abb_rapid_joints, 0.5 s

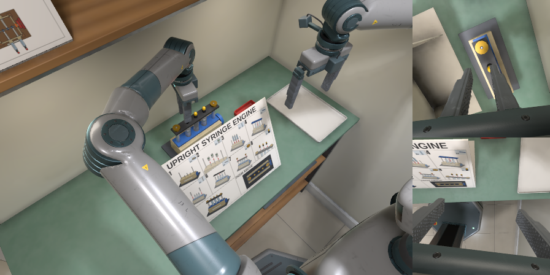R joints 122 44 -92 116 -61 97 -107, 482 -202 366, 0 0 -100, 0 -100 0, 128. L joints 111 19 -112 77 -67 81 -41, 695 102 228, -1 0 -100, 100 -6 -1, 32. Torso joints 680. Base. Camera 138 333 977, 49 -27 -83, -49 -87 0
T_ROB_R: MoveAbsJ [121.5,43.6,-92.5,115.7,-61.1,97.3,-106.6], vmax, fine, tool0;
T_ROB_R: g_MoveTo 128.0;
T_ROB_L: MoveAbsJ [111.1,18.6,-112.4,76.7,-66.8,80.7,-41.5], vmax, fine, tool0;
T_ROB_L: g_MoveTo 31.7;
Set_torso [680.2];
Set_base [0.0,0.0,0.0];

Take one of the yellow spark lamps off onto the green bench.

T_ROB_R: MoveAbsJ [121.4,43.7,-92.5,115.8,-61.2,97.2,-106.5], vmax, fine, tool0;
T_ROB_L: MoveAbsJ [110.2,15.9,-114.2,72.4,-65.7,79.3,-29.4], vmax, fine, tool0;
Set_base [0.1,-0.1,0.0];
